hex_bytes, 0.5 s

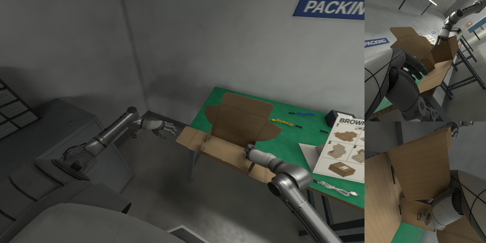R 374 613 390, 30 55 78, -93 -3 38, 0, tips 17 41 134, 24 54 136, 7 54 135, -12 53 131. L -83 645 521, 64 76 -7, -76 64 9, 74, tips 11 -6 134, 25 -96 135, 7 -96 136, -11 -97 132. Base. Head 27 45. Camera 1470, 0 71 71, 100 0 0

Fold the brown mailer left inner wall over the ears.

800800800800800800FFF800800800800800800800800800800800800840963B0786C7F27EA484800800800800800800800800800800800800800800800800800
